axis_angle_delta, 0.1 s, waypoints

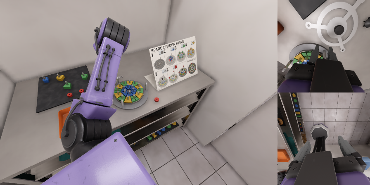R 388 -171 384, 0 0 -100, 0 -100 0, 94. L 324 698 102, 0 1 -100, 80 59 1, 32. Base. Head 52 48. Camera 99 62 629, 41 53 -74, 79 -62 0

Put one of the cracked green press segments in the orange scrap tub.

right position: 0.0 0.0 0.0; rotation: 0.74 -0.60 -0.30 0.1
left position: -0.2 -9.8 -0.3; rotation: -0.83 0.47 -0.29 0.8; gripper: 2.4
base: 0.0 0.0 0.0
head: -0.9 -0.2
